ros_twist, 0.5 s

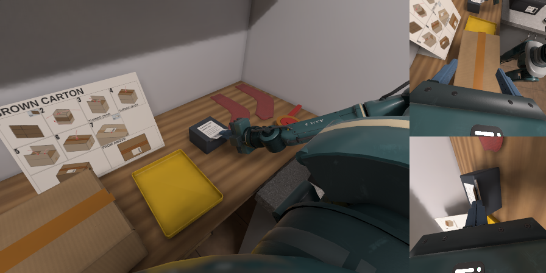R 448 -437 92, 88 4 -48, -48 -2 -88, 0. L 431 264 352, 1 -71 -70, -100 0 -1, 88. Base. Head -40 42. Camera 93 -53 546, 57 -47 -67, -64 -77 0

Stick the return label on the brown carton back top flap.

right_twist: {linear: {x: -0.014, y: 0.000, z: 0.065}, angular: {x: 0.00, y: 0.00, z: 0.00}}
right_gripper: {position: 0.000}
left_twist: {linear: {x: 0.000, y: 0.000, z: 0.000}, angular: {x: 0.00, y: 0.00, z: 0.00}}
left_gripper: {position: 0.088}
cmd_vel: {linear: {x: 0.000, y: 0.000}, angular: {z: 0.000}}
head: {pan: 0.00, tilt: 0.00}
